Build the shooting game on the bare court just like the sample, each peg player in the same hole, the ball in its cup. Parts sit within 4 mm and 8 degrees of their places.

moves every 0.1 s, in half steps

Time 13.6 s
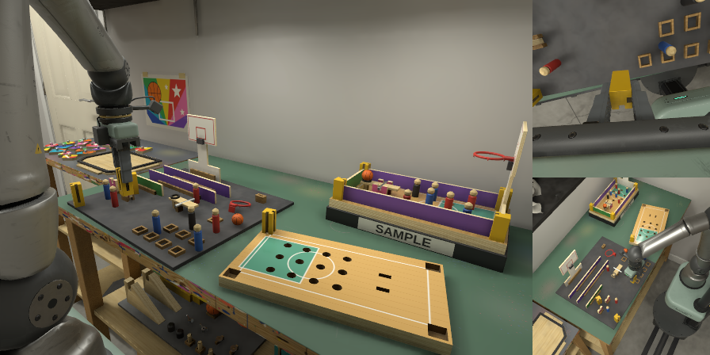C519 R423563421499600501574501433023e431468338

R594488428498418498500
R596492426498414498500
R596494426500414498500
R596494426500414498500
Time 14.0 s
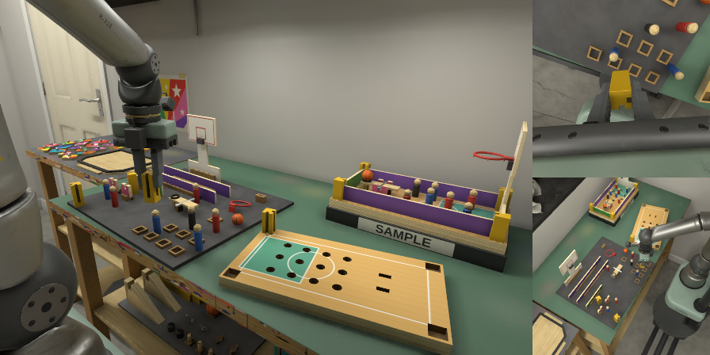C519 R444561404500600501599501489023e426468323

R598494427498414498500
R598494427498414498500
R596494428500416498500
R594498428500418498500
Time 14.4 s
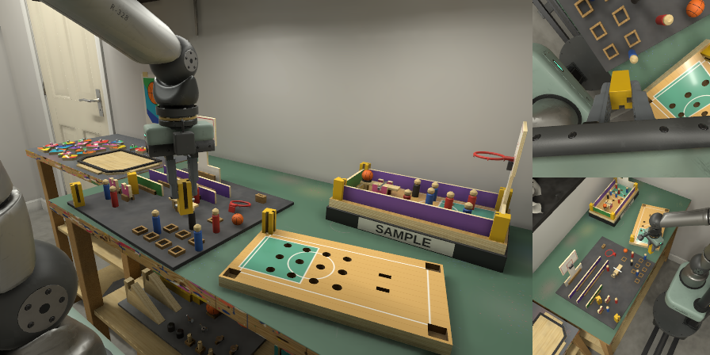C519 R462560390500600500590500544023e424468314

R590510432498422498500
R581524440498428498500
R565540452498442498500
R546556466500460498500
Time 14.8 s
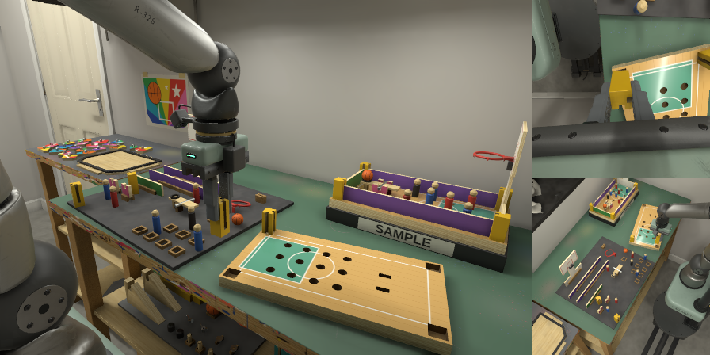C519 R481563376500600500553500585023e427468314

R526558483500478498500
R511544493500490498500
R504526500
R500510500500500500500
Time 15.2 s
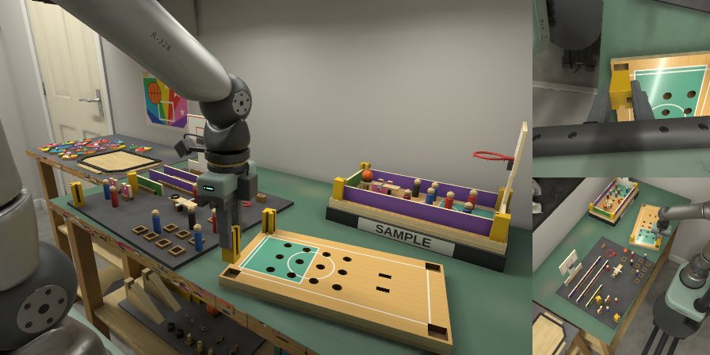C519 R486574373500600500539500592023e430468319

hold
R500498500
hold
R500510500
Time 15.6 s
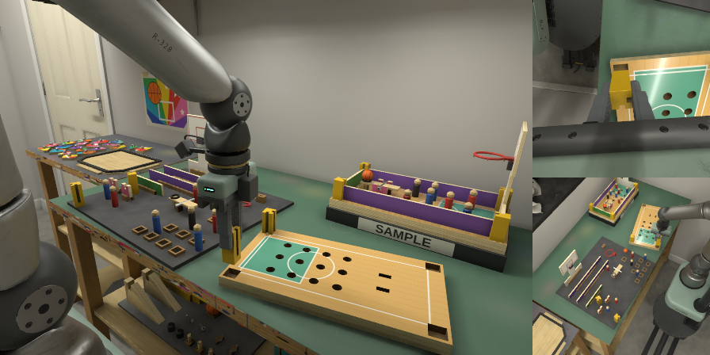C519 R486574373500600500540500592023e430468319

R500526500
R500530502
R500522502
R500514500
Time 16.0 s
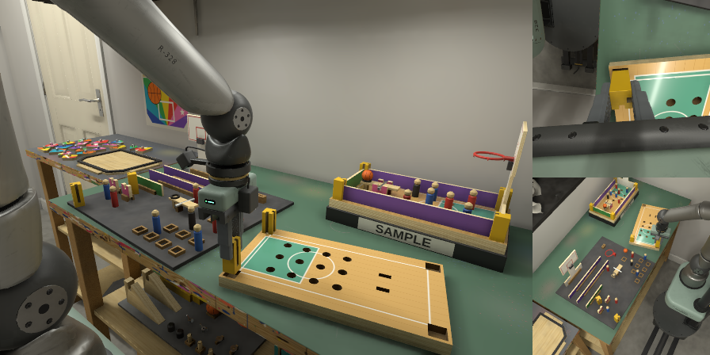C519 R486579373500600500540500592023e432467323

R500512500
R500514500
R500520500
R500518500
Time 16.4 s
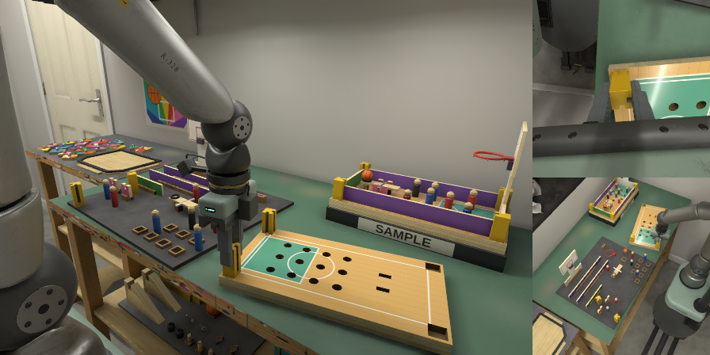C519 R485582373500600500540500592023e434467325

R500508500
hold
hold
R500502500500500500519
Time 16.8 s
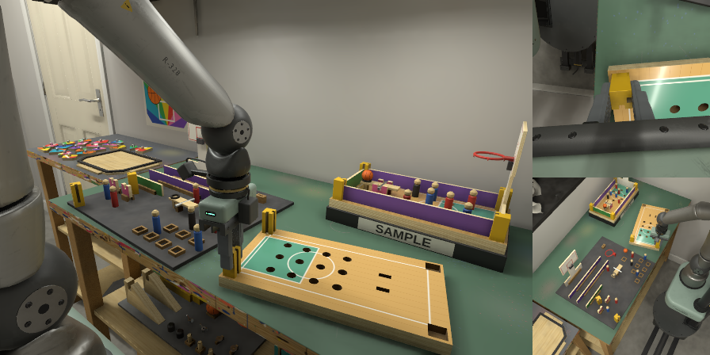C519 R486584373500600500540500592024e434467326

hold
hold
hold
R500488500
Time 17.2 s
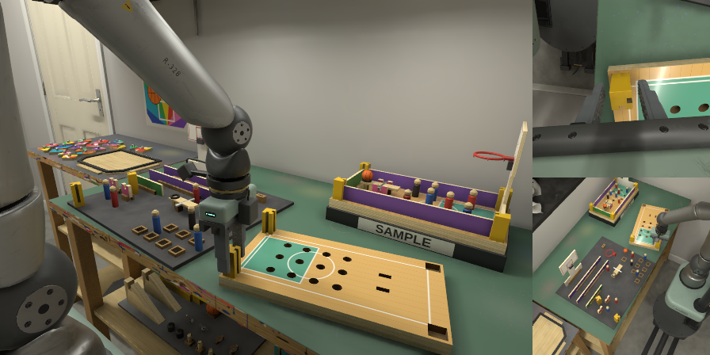C519 R485584373500600500540500592042e434467326

R500468500
R491446511500496500500
R474430533500492500500
R453438556500486500500
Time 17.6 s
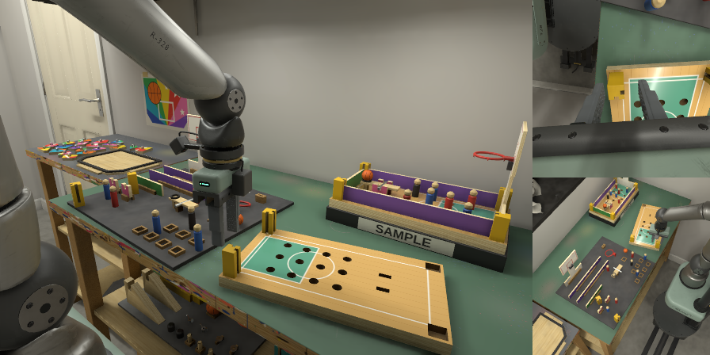C519 R482572378501600500536500593042e430468320

R435460577500480500500
R425482592500476500500
R421494596500476502500
R420498599500476502500
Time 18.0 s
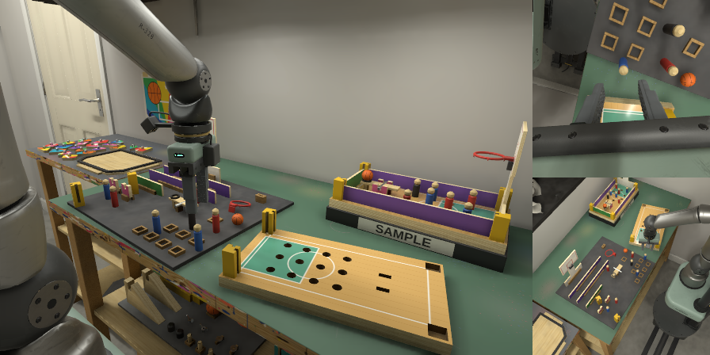C519 R465568398500600500519500598042e431467323

R420500599500474502500
R418500599500474500500
R419500597502474500500
R419500597502476502500
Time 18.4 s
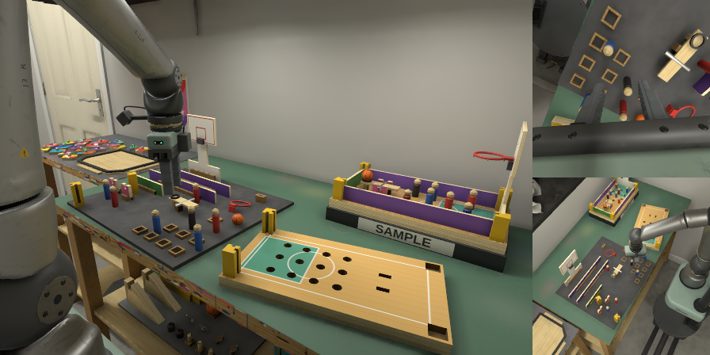C519 R447567419501600500499500600042e433468337

R420500599500476502500
R420502599500474500500
R420500599502474500500
R419500597502476502500
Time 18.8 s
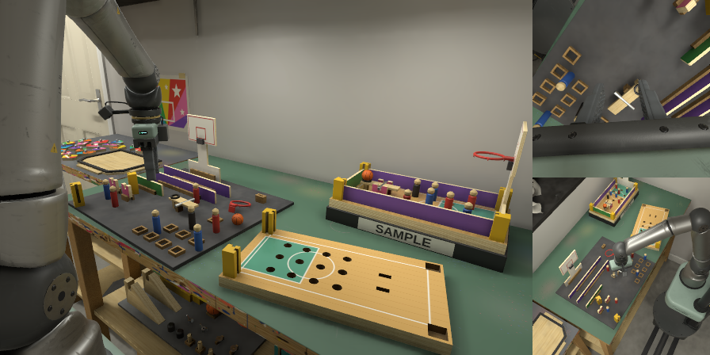C519 R429567441500600500480500598042e433472356

R420500599500476502500
R421500596500474500500
R421502594502476500500
R428510588502478500500
